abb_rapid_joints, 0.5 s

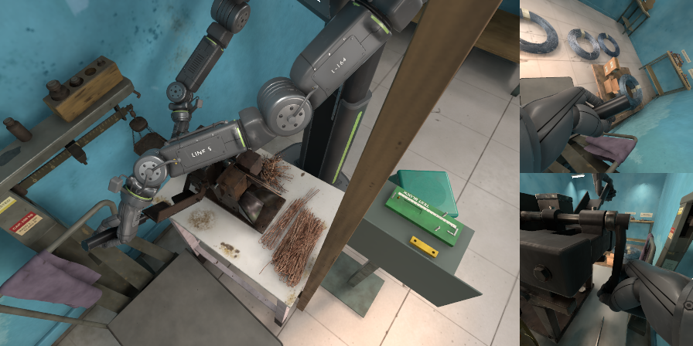R joints 11 12 -22 53 93 -40 -51, 459 -71 68, -13 64 -76, 93 34 13, 0, tips 12 38 103, 18 41 105, 3 41 103, -10 39 102, -24 40 91. L joints 46 -1 -26 38 -26 -38 167, 766 142 285, 90 -36 -25, -16 -80 57, 0, tips 12 -44 100, 20 -44 104, 3 -35 102, -10 -39 101, -23 -54 92. Torso joints 944. Base. Camera 591 525 925, -27 -42 -87, -82 57 -2
T_ROB_R: MoveAbsJ [11.4,12.1,-22.2,52.8,92.9,-39.7,-51.0], vmax, fine, tool0;
T_ROB_R: g_MoveTo 0.0;
T_ROB_R: Set_thumb [11.7,38.1,102.6];
T_ROB_R: Set_index [17.7,41.0,105.0];
T_ROB_R: Set_middle [3.3,41.3,102.8];
T_ROB_R: Set_ring [-10.5,38.5,102.4];
T_ROB_R: Set_little [-23.5,39.8,91.3];
T_ROB_L: MoveAbsJ [45.9,-0.8,-26.2,38.5,-26.1,-37.7,166.7], vmax, fine, tool0;
T_ROB_L: g_MoveTo 0.0;
T_ROB_L: Set_thumb [12.4,-43.6,100.3];
T_ROB_L: Set_index [19.5,-44.4,104.3];
T_ROB_L: Set_middle [3.4,-34.9,102.0];
T_ROB_L: Set_ring [-10.4,-39.1,100.6];
T_ROB_L: Set_little [-23.1,-54.0,91.9];
Set_torso [944.2];
Set_base [0.0,0.0,0.0];

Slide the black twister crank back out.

T_ROB_R: MoveAbsJ [11.4,12.3,-22.1,53.1,93.0,-39.7,-51.0], vmax, fine, tool0;
T_ROB_R: Set_thumb [17.8,61.1,90.6];
T_ROB_R: Set_index [15.9,24.0,96.1];
T_ROB_R: Set_middle [3.7,37.8,101.0];
T_ROB_R: Set_ring [-10.4,38.2,102.3];
T_ROB_R: Set_little [-23.5,38.8,91.3];
T_ROB_L: MoveAbsJ [49.1,-1.7,-27.8,32.5,-25.3,-37.0,169.6], vmax, fine, tool0;
T_ROB_L: Set_thumb [12.9,-40.1,100.5];
T_ROB_L: Set_index [22.0,-46.3,103.5];
T_ROB_L: Set_middle [2.5,-39.2,101.9];
T_ROB_L: Set_ring [-9.8,-42.2,100.5];
T_ROB_L: Set_little [-22.7,-57.7,91.9];
